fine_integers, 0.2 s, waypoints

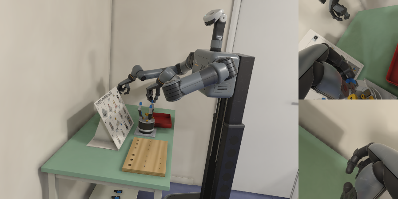R 527 -479 169, -1 0 -100, 94 -33 -1, 7, tips 17 30 107, 25 63 109, 6 44 75, -13 40 67. L 352 -181 221, 0 2 -100, -68 74 2, 7, tips 16 -35 123, 25 -58 124, 6 -58 124, -13 -42 57. Base. Camera 692 1313 679, -20 -94 -29, -98 18 8
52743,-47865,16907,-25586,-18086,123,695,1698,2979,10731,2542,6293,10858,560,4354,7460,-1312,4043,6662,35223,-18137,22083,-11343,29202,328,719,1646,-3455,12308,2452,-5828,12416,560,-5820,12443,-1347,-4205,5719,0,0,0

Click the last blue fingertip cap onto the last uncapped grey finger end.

52737,-47855,16915,-25585,-18086,121,692,1692,2988,10730,2530,6300,10854,560,4355,7471,-1314,4042,6672,35221,-18144,22068,-11366,29268,491,0,1854,-4951,11826,2355,-5112,12183,560,-5088,12117,-1326,-4128,5770,2,3,1
